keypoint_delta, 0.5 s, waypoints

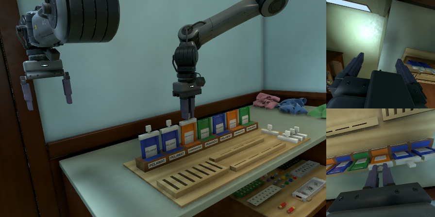R 72 200 832, -4 100 6, -82 0 -57, 16. L -340 90 677, 0 100 0, 82 0 57, 94. Base. Camera 349, -2 20 98, 100 9 0

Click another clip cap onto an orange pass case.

R499508501509501507489501494 L500500500 B500500500
